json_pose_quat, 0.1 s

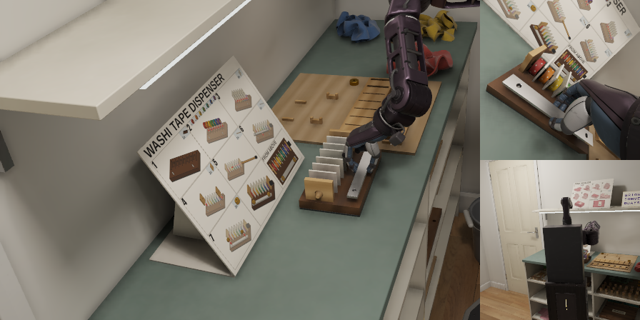R 501 26 47, 1 -5 -100, 95 -32 2, 17, tips 12 23 104, 20 52 105, 5 54 104, -8 35 47, -18 35 43. Base. Camera 530 1129 785, 18 -83 -53, -98 -12 -14
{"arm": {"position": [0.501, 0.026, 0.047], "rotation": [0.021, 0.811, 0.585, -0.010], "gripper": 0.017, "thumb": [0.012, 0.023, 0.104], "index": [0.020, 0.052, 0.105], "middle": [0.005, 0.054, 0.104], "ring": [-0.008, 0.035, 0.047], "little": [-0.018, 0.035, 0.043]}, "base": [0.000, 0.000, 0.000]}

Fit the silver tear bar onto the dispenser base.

{"arm": {"position": [0.500, 0.026, 0.046], "gripper": 0.003, "thumb": [0.015, 0.040, 0.099], "index": [0.018, 0.042, 0.101], "middle": [0.005, 0.047, 0.102]}}
